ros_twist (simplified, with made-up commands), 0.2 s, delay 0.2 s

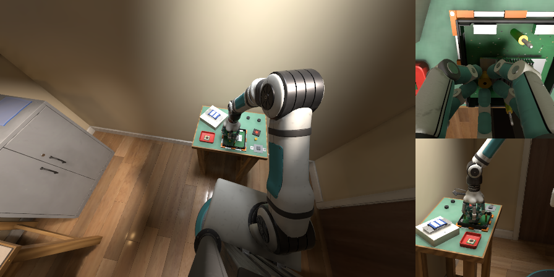R 526 226 54, 0 0 -100, -71 -70 0, 23, tips 0 -20 147, 19 -6 147, 11 16 146, -12 16 147, -19 -5 146. Camera 7 209 834, 48 16 -86, 31 -95 0

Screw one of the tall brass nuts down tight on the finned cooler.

twist: {linear: {x: -0.002, y: -0.001, z: 0.001}, angular: {x: -0.01, y: 0.00, z: 1.95}}
gripper: {position: 0.024}
thumb: {thumb_x: 0.000, thumb_y: 0.000, thumb_z: 0.000}
index: {index_x: 0.000, index_y: 0.000, index_z: 0.000}
middle: {middle_x: 0.000, middle_y: 0.000, middle_z: 0.000}
ring: {ring_x: 0.000, ring_y: 0.000, ring_z: 0.000}
little: {little_x: 0.000, little_y: 0.000, little_z: 0.000}
